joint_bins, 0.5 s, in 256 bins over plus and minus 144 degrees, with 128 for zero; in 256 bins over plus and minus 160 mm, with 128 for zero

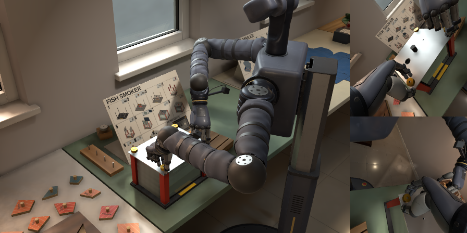R joints 82 14 -95 120 83 -51 -6, 266 109 186, 0 0 -100, -38 93 0, 33, tips 15 23 125, 24 70 126, 6 71 125, -10 40 66, -21 39 60. L joints 94 101 -108 133 92 -45 -20, 352 312 186, 0 0 -100, -67 74 0, 32, tips 15 -23 124, 24 -70 125, 7 -71 125, -10 -40 66, -21 -39 60. Torso joints 763. Base. Camera -74 1307 1062, 30 -79 -53, -94 -35 -1

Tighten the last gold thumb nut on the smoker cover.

125 117 133 110 152 103 73 87 128 128 128 128 128 128 128 128 128 128 128 128 128 128 128 127 129 128 131 119 129 141 85 128 128 128 128 128 128 128 128 128 128 128 128 128 128 128 128 128 128 128
